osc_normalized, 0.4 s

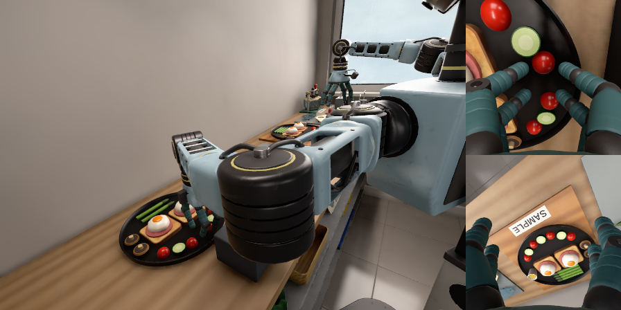R 564 -215 219, 0 0 -100, 0 100 0, 112, tips 19 -66 131, 19 66 131, -19 66 131, -19 -66 131. L 254 518 31, -1 0 -100, -93 -38 1, 32, tips 19 24 131, 19 -24 131, -19 -23 131, -19 24 131. Base. Camera -210 573 418, 87 -30 -39, -35 -93 -8

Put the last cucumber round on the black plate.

[0.000, 0.000, 0.000, 0.000, 0.000, 0.000, -1.00, 0.000, 0.000, 0.000, 0.000, 0.000, 0.000, 0.000, 0.000, 0.000, 0.000, 0.000, 0.000, 0.190, -0.396, 0.162, 0.001, -0.004, 0.263, 0.42, 0.000, 0.000, 0.000, 0.000, 0.000, 0.000, 0.000, 0.000, 0.000, 0.000, 0.000, 0.000, 0.000, 0.000, 0.000]
